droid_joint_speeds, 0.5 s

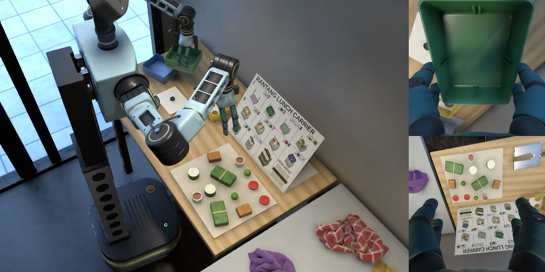R joints 16 109 6 129 -61 95 129, 335 -324 1234, -1 0 -100, 0 100 0, 112, tips 19 -66 131, 19 66 131, -19 66 131, -19 -66 131. L joints 98 59 -122 102 -91 65 86, 466 295 970, -1 0 -100, 72 70 -1, 112, tips 19 65 130, 19 -68 130, -19 -68 130, -19 66 130. Torso joints 831. Base. Camera -113 -1165 2312, 26 57 -78, 91 -41 0

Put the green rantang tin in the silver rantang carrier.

[-0.24, 0.08, 0.15, -0.07, 0.02, -0.09, -0.04, 0.00, 0.000, 0.000, 0.000, 0.000, 0.000, 0.000, 0.000, 0.000, 0.000, 0.000, 0.000, 0.000, -0.04, -0.07, 0.01, -0.12, 0.05, -0.01, -0.06, 0.09, 0.000, 0.000, 0.000, 0.000, 0.000, 0.000, 0.000, 0.000, 0.000, 0.000, 0.000, 0.000, 0.000, -0.224, -0.032, -0.010]
